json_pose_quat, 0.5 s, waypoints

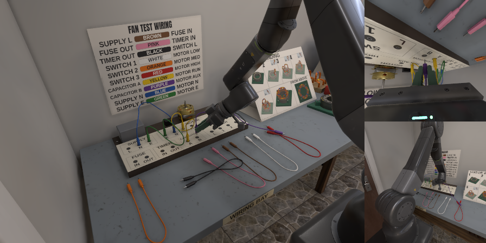R 635 67 897, 53 53 -66, -71 71 0, 11. Base. Camera 29 431 1335, 78 -38 -49, -48 -88 -9
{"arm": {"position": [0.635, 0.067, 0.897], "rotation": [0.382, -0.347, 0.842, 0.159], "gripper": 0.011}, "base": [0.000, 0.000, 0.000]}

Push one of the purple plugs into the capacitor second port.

{"arm": {"position": [0.634, 0.066, 0.877], "rotation": [0.385, -0.348, 0.840, 0.157], "gripper": 0.000}}
